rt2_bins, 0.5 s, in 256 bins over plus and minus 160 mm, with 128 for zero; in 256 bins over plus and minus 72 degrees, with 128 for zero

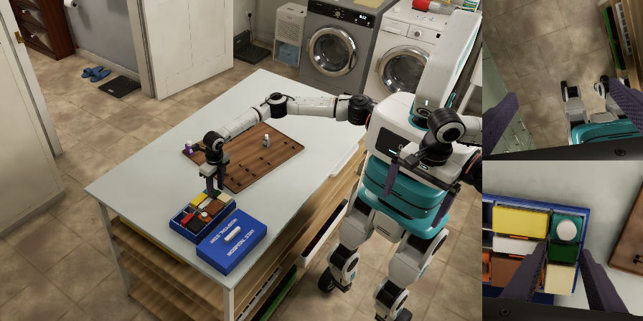R 505 -533 76, -1 0 -100, -98 -18 1, 49. L 412 156 483, 0 0 -100, 0 -100 0, 128. Base. Camera 1220 379 1259, -51 -55 -66, -74 67 1

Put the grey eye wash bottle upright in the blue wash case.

0 102 120 150 128 128 128 194 128 128 128 128 128 128 0 128 128 128
